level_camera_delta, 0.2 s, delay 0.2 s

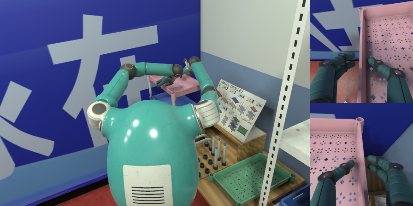R 159 630 1557, -23 66 71, 92 -10 39, 30, tips 0 -25 145, 12 22 146, -12 22 146. L -8 621 1388, -40 66 63, 90 16 40, 31, tips 0 25 145, 12 -23 146, -12 -22 146. Base. Camera 1660, -5 48 88, 99 10 0

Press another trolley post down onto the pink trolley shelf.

R498459487499500500502t500500500i500501500m500502501 L514444466490509491501t500499501i500499500m500499500 B500500500
